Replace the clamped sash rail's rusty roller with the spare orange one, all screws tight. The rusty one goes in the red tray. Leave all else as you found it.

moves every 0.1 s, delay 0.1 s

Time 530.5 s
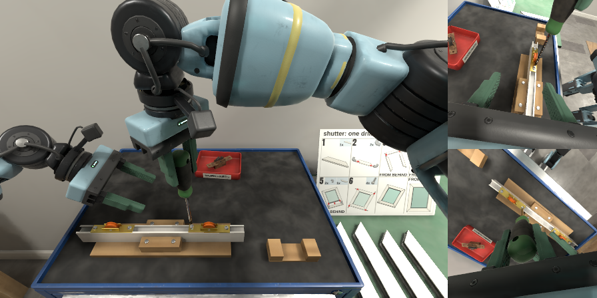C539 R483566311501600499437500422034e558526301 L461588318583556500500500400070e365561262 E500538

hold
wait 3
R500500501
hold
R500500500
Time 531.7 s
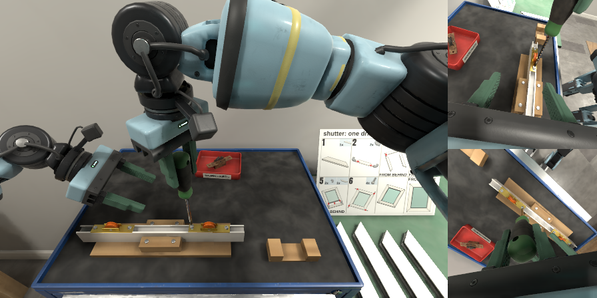C539 R483568311501600499437500422034e558527301 L461589319583556500500500400070e365561262 E500538

R500504499500546500500e502492498
R500504499500557499500e502489497
R500503500500559499500e502488496
R500503500500559500500
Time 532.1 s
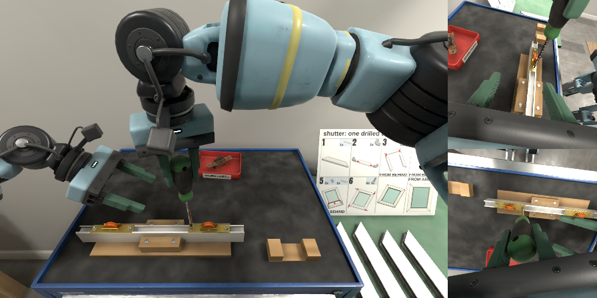C539 R483569311500600499402500478034e559524300 L461589318583556500500500400070e365561262 E500538

R500503500500560500500
R500503500500560500500
R500503500500560499500
R500503500500559499500e499486494
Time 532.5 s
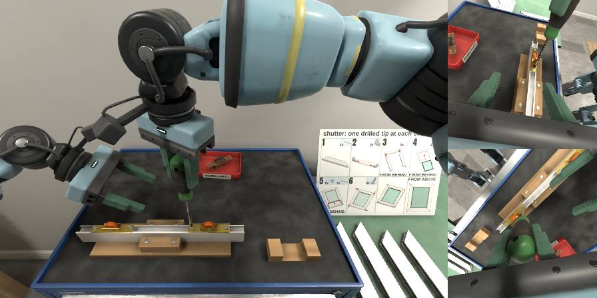C539 R483569311499600499422500563034e560520299 L461589318583556500500500400070e365561262 E500538

R500503500500559499500
R500503500500560499500
R500503500500559499500e497485492
R500503500500559499500
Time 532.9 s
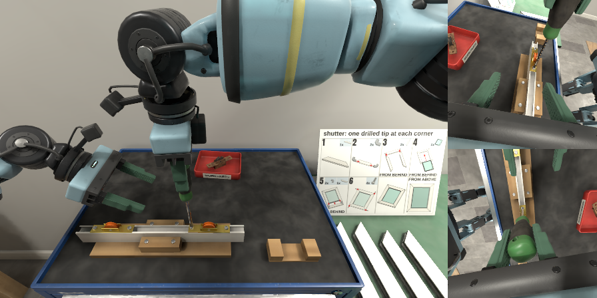C539 R483569311498600500500500600034e560513296 L461588318583556500500500400070e365561262 E500538

R500504499500560499500e495482489
R500504499500559499500
R500504499500559499500
R500504500500560499500
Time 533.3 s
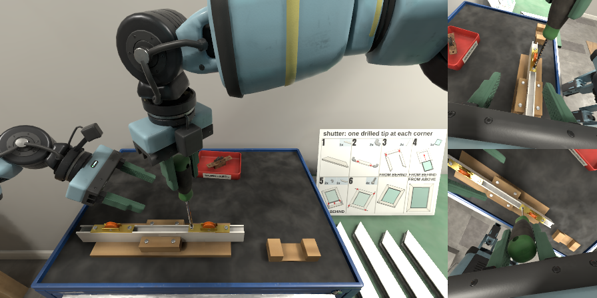C539 R483569311499600501578500562034e558506291 L461588319583556500500500400070e365561262 E500538

R500504500500560499500e490482486
R500504500500560499500
R500504499500560499500
R500504499500559499500
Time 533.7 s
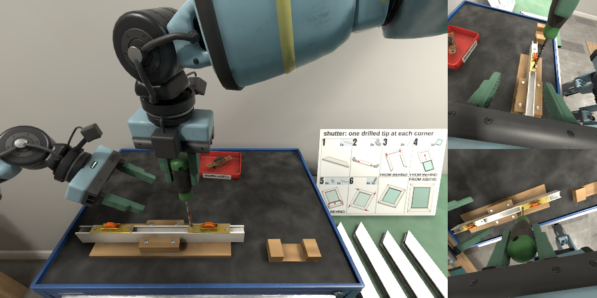C539 R483569311500600501597500477034e554498285 L461588318583556500500500400070e365561262 E500538

R501503499500556499500
R500499499500537499500
R500495500500512499500
R500492500499480500500
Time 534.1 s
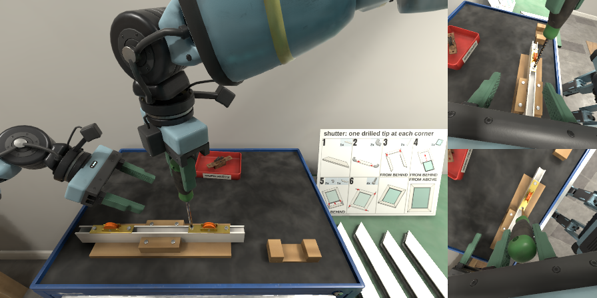C539 R483568310501600501563500422034e550493279 L461588318583556500500500400070e365561261 E500538

R500493500499455500500
R501497500500444500500e510512514
R500499500500441501500
R499500500499441501500
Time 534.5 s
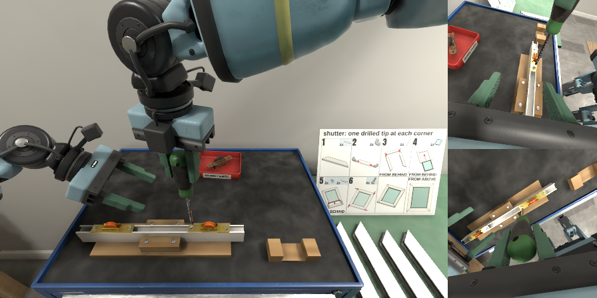C539 R484567311501600501598500478034e553497284 L461588319583556500500500400070e365561262 E500538

R500503501499441500500
R500500501500440501500e507516513
R500499500500441501500
R500500499500442500500
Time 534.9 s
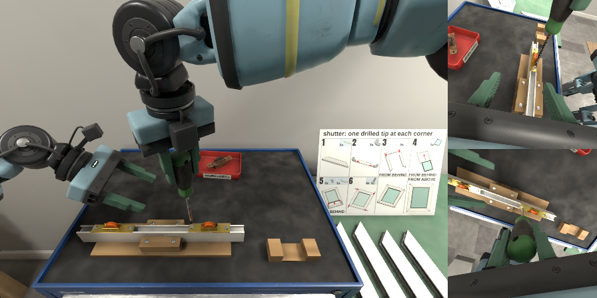C539 R484567311499600501577500563034e558504290 L461589318583556500500500400070e365561262 E500538

R499499499500441500500
R500501500499441500500e502515509
R500501500499441500500
R500500500499441501500
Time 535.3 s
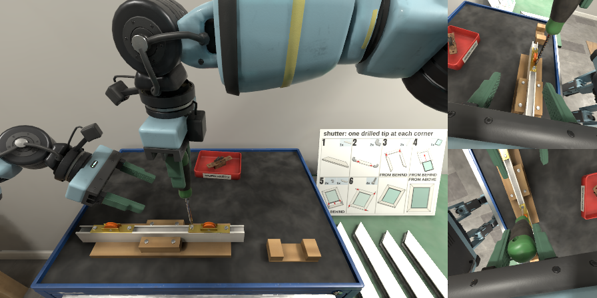C539 R484566311499600500499500600034e559511294 L461588318583556500500500400070e365561261 E500538

R500499500499442501500
R500500500500441500500e499512505
R499501499500441500500
R499500499500441500500
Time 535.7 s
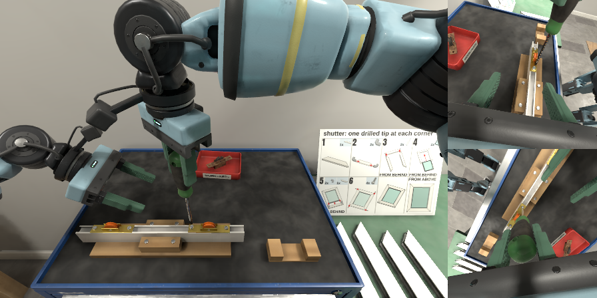C539 R483566311500600499421500562034e559518298 L461588319583556500500500400070e365561262 E500538

R500501500499441500500
R501500500499441501500
R500500500500441501500e500508503
R500500500500440500500
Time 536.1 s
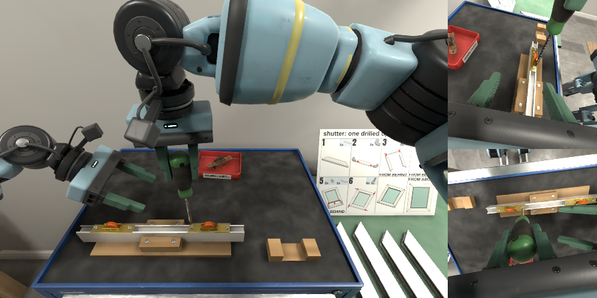C539 R484567311500600498403499478034e559524300 L461589319583556500500500400070e365561262 E500538

R500499500500443500500
R500500500500464500500
R500500500500487500500
hold
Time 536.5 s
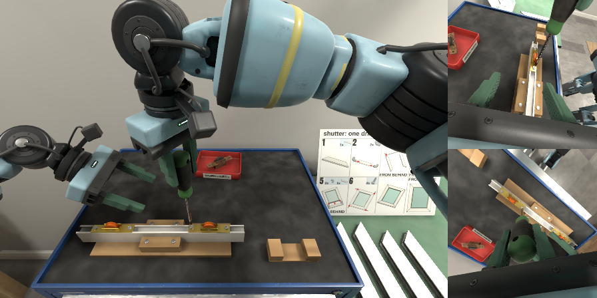C539 R483567311501600499437500422034e558527301 L461588318583556500500500400070e365561262 E500538

R500500500
R500501500500500500500
R500502500
R500504501
R500507501
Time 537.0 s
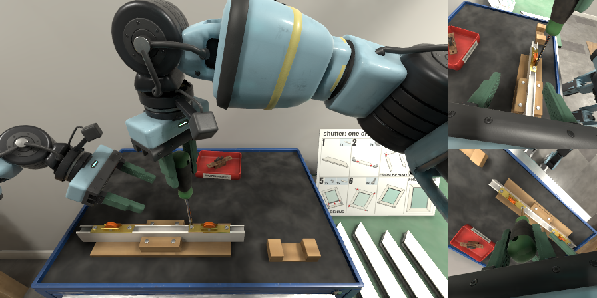C539 R483567311501600499437500422034e558527301 L461588318583556500500500400070e365561262 E500538

R500509500500502500500
R500506500500522500500
R500504500500545499500
R500504500500557499500e502491497
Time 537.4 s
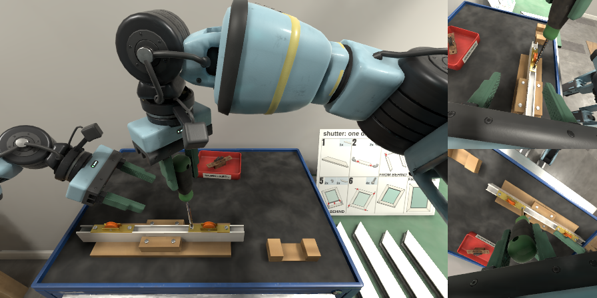C539 R483569311501600499421500438034e558528302 L461588319583556500500500400070e365561262 E500538

R500504500500559500500e503489497
R500504500500560500500e503489497
R500504500500560499500
R499504500500560499500
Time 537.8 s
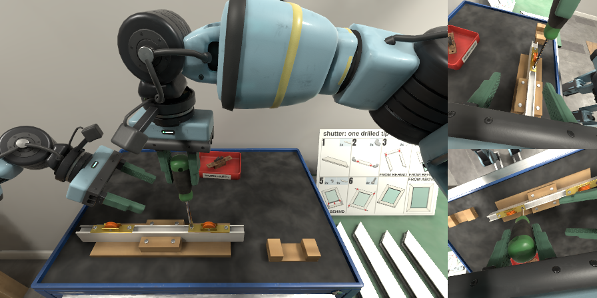C539 R483569311499600499403500523034e559523300 L461589318583556500500500400070e365561262 E500538

R500504500500560499500
R500504500500559500500
R500504500501560500500e501484493
R500504500501559499500
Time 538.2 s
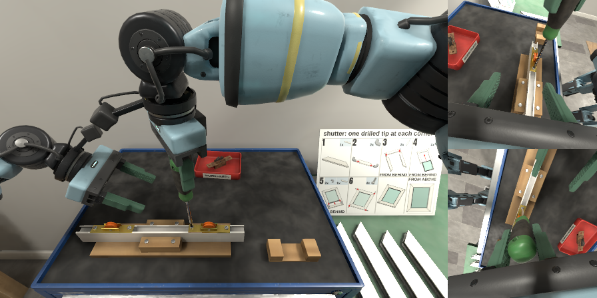C539 R483569311499600499457500590034e560519298 L461588318583556500500500400070e365561262 E500538

R499504500500559499500
R500504500500560499500
R500504500500560499500
R500504500500560499500e494482489
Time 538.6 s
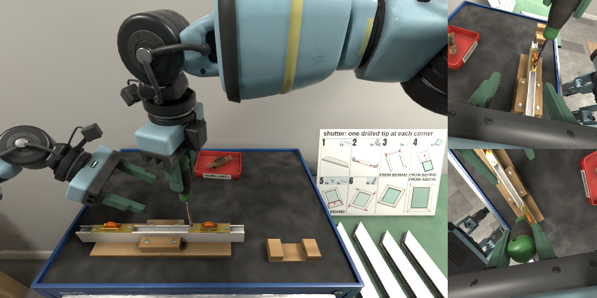C539 R483569311499600500544500590034e559512295 L461588318583556500500500400070e365561262 E500538

R500504500500560499500
R500504500501560499500
R500504500500559499500
R500504500500560499500
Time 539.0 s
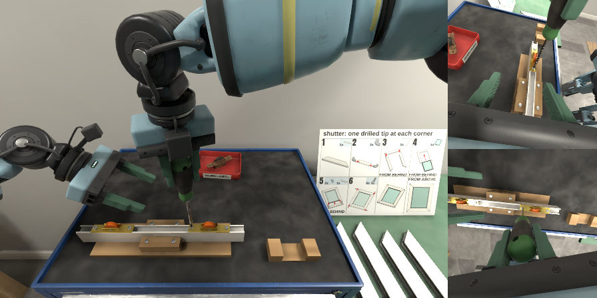C539 R483569311499600501598500522034e557504290 L461589318583556500500500400070e365561262 E500538

R500504500500560499500
R500504499500560499500e488482484
R500503499500557499500
R500500499500537499500
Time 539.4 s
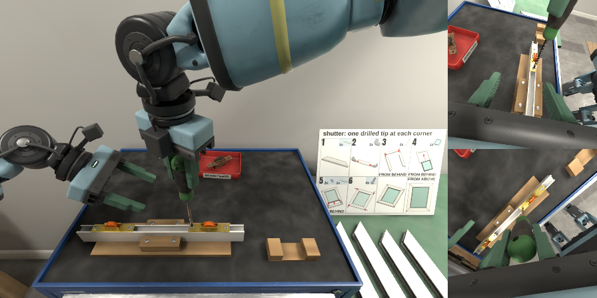C539 R483570312500600501578500438034e553498285 L461589319583556500500500400070e365561262 E500538

R500495500500511499500
R500493500500480500500
R500493500499455500500
R500497500499443500500
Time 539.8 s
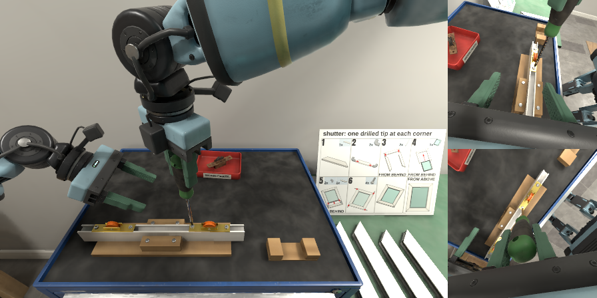C539 R484568312500600501579500439034e552496283 L461589319583556500500500400070e365561262 E500538

R500499501500441501500
R500500501500441501500
R500500500500441500500e506515512
R500500500500441500500
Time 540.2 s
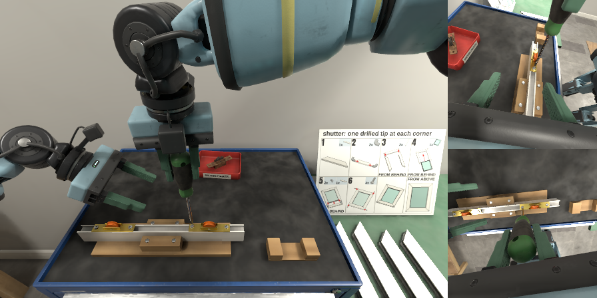C539 R483568312500600501597500523034e557503289 L461589319583556500500500400070e365561262 E500538

R499500499499441500500
R499498500499441501500
R500501500499441501500e503515509
R500501500500441501500
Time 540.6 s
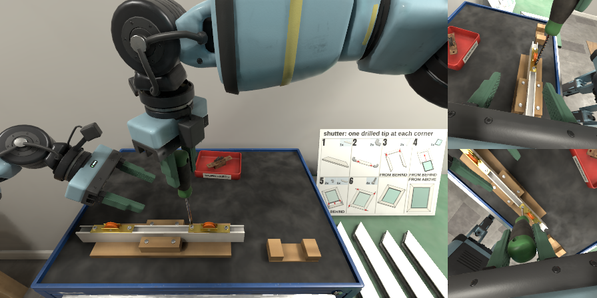C539 R483567311499600500533500595034e559511294 L461588318583556500500500400070e365561262 E500538

R500500499500441500500
R500501500499441500500
R500501500499440500500e500514506
R500500500500441501500
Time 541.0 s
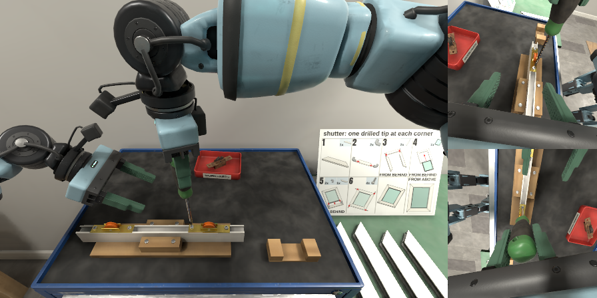C539 R483567311499600499456500590034e559517297 L461588318583556500500500400070e365561262 E500538

R500499500500441501500
R500501500499441500500
R500500500500442500500
R500500500500441500500e498508503
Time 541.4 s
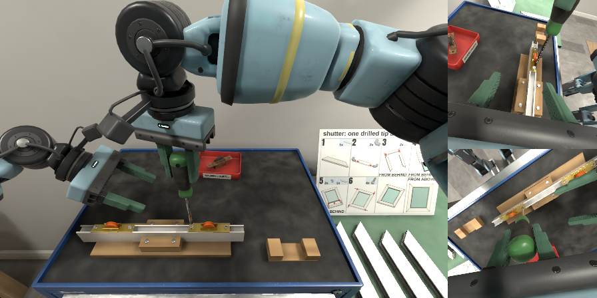C539 R483567311500600499402500522034e559523300 L461589319583556500500500400070e365561262 E500538

R500500499500441500500
R500500500499441500500
R500500500499443500500
R500500500500463500500
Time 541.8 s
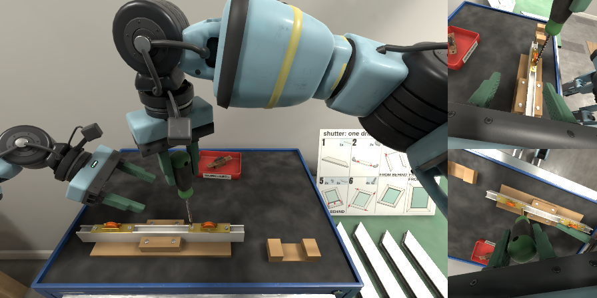C539 R484567311501600499422500438034e558527301 L461588318583556500500500400070e365561262 E500538

R500500500500486500500
hold
hold
R499507500
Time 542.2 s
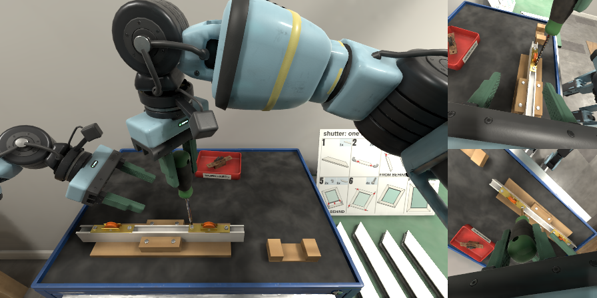C539 R484567311501600499438500422034e558529302 L461588318583556500500500400070e365561262 E500538

R499512500500504500500
R500509500500525500500
R500505499500547500500e503493498
R500504500500557500500e503491498
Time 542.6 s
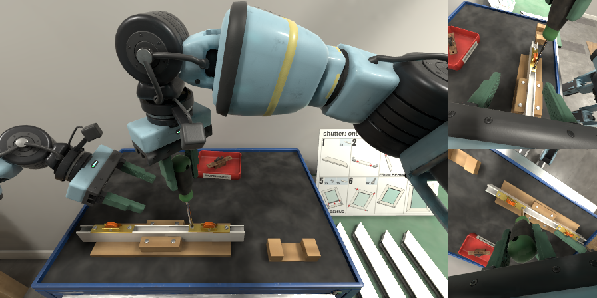C539 R483570311501600499420500440034e558529302 L461589319583556500500500400070e365561262 E500538

R499504500500559500500e503491498
R499504500500560500500e503491498
R499504500500560500500e503490497
R500504500500560500500
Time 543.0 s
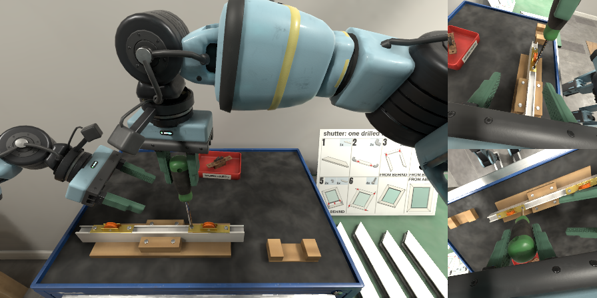C539 R483569311500600499403500525034e559524300 L461588318583556500500500400070e365561262 E500538

R500504500500559500500
R500504500501560500500
R499504500501560500500
R499504500500560500500e501487494
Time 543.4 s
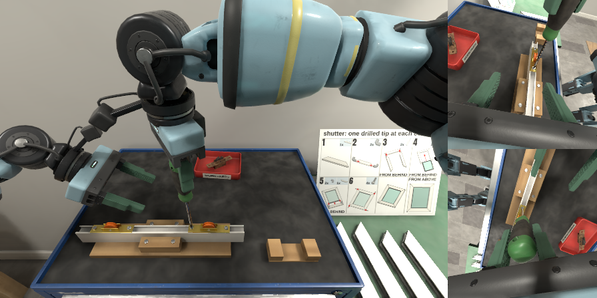C539 R483569311499600500459500591034e559519298 L461588318583556500500500400070e365561262 E500538

R499504500500560500500e500484492
R500504500500560500500
R500504500500560500500
R500504500500559499500
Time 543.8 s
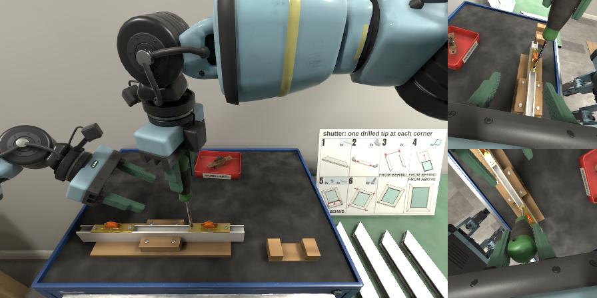C539 R483570311499600500546500589034e559513296 L461589319583556500500500400070e365561262 E500538

R499504500500560499500
R500504500500560499500e494483489
R500504500501560500500e494482488
R500504499501560499500e494484488
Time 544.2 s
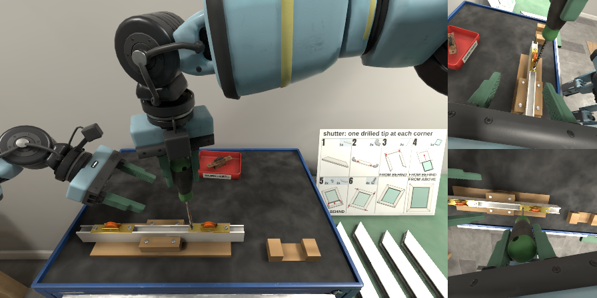C539 R483570311500600501600500509034e557504290 L461588318583556500500500400070e365561262 E500538

R500504500500560499500e491484487
R500504500500560500500
R500503500500555500500
R500499500500535499500
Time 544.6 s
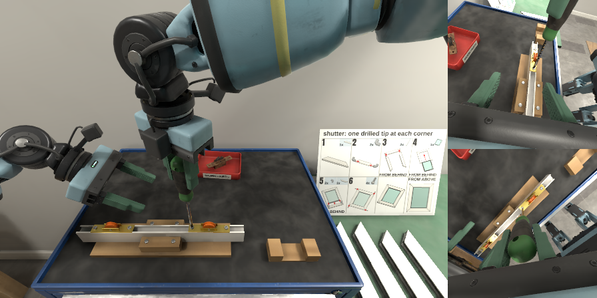C539 R483570311500600500577500436034e554499286 L461589319583556500500500400070e365561262 E500538

R499495500500508500500
R500493500500477500500
R500493500500453500500
R500497500499443500500
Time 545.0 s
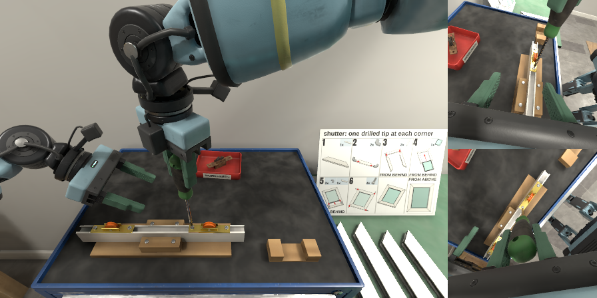C539 R483568311501600501580500441034e553497284 L461588318583556500500500400070e365561262 E500538

R500499500499441501500
R500501500499441501500e506515512
R500500500500441501500
R500500500500441501500
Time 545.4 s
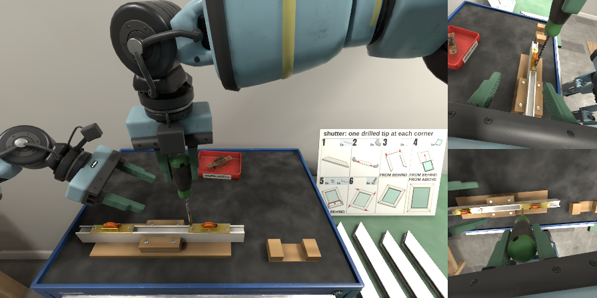C539 R483567311500600500597500525034e557504290 L461588318583556500500500400070e365561261 E500538

R500500500500441500500
R500501500500441500500
R499500500499442501500e503515508
R500500500499441500500
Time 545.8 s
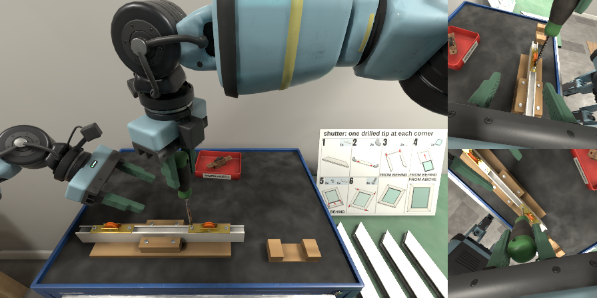C539 R483567311499600500541500591034e559512294 L461588318583556500500500400070e365561261 E500538

R500500500500441500500
R500501499500440501500
R500500500499441501500e500511505
R500500500499441500500
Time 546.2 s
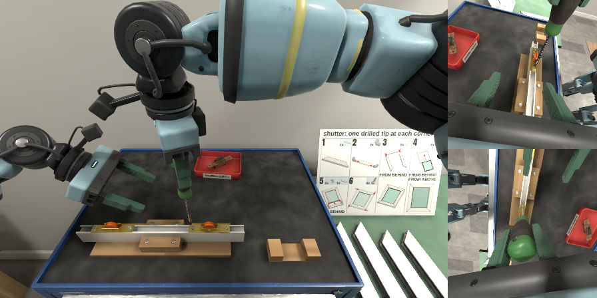C539 R483567311499600500454500589034e559518298 L461589318583556500500500400070e365561262 E500538

R499500499500441500500
R500500500500441500500
R500500500500441500500
R500501500499441500500
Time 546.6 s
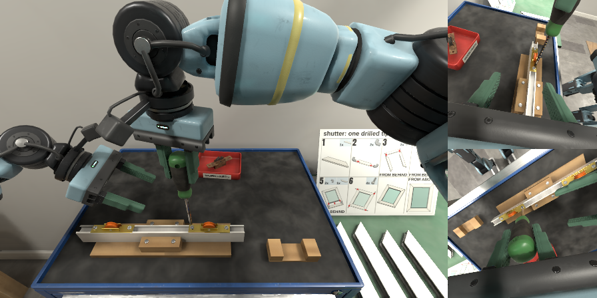C539 R483567311500600499402500520034e559523300 L461588318583556500500500400070e365561262 E500538

R500500500499440500500
R500500500500441500500e499507502
R500500500500445501500
R500500500500466500500
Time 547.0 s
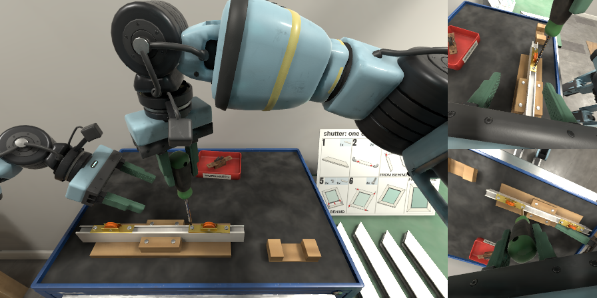C539 R483567311500600499430500429034e558529302 L461588318583556500500500400070e365561262 E500538

R500500500500488500500
hold
hold
R501506500
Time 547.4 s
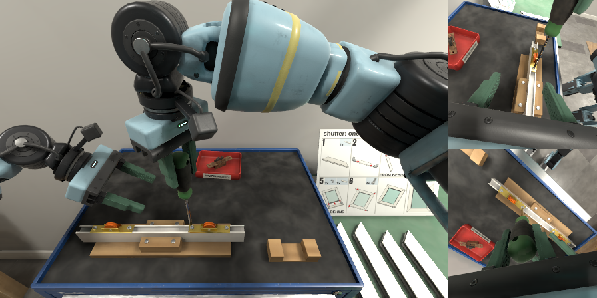C539 R483567311501600499438500422034e557529302 L461588318583556500500500400070e365561262 E500538

R501512500500504500500e503501500
R501509500500525500500e504488497
R500504500500547499500e503482495
R500503500500557499500e502487496
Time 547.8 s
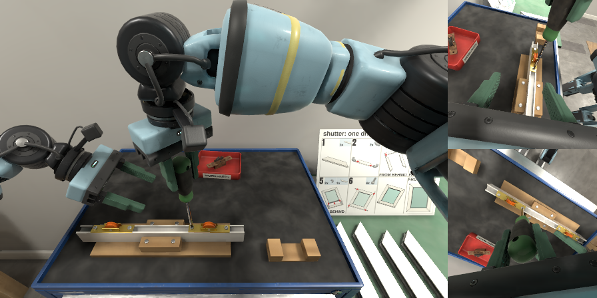C539 R483570311500600499420500440034e558527301 L461589319583556500500500400070e365561262 E500538

R500503500500559499500
R500504500500560500500
R500504500500559500500
R500504500500556499500e501488495
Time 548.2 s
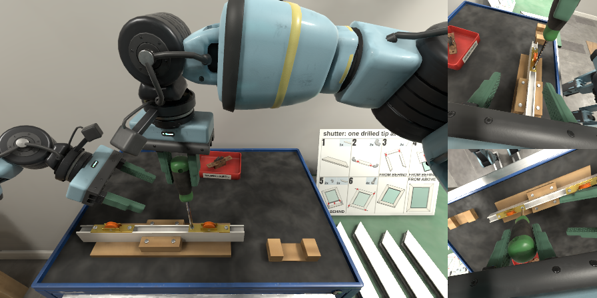C539 R483570311500600499403500525034e559522300 L461589319583556500500500400070e365561262 E500538

R500504500500554499500e500492497
R500504500500554499500
R500504500500557500500
R500504500500559500500
